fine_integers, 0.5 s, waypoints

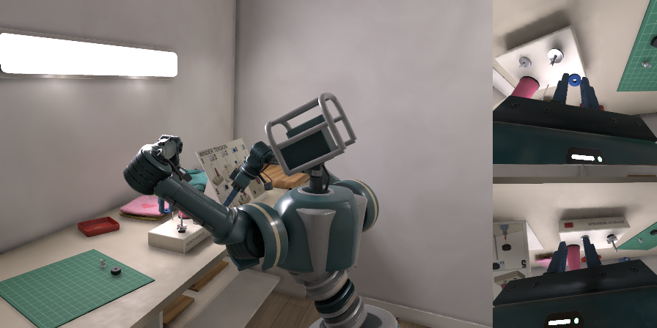R 367 44 133, 42 33 -85, -62 78 0, 31. L 413 257 140, 16 -2 -99, 10 99 -1, 23. Base. Camera -648 864 553, 73 -65 -21, -66 -75 3
36717,4370,13311,-8577,24572,2405,3058,41310,25684,13971,1519,29723,-208,2308,0,0,0

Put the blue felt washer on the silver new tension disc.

36734,4380,13321,-8582,24574,2410,3058,40136,21031,13605,-5264,30995,-30,2040,9,21,-6
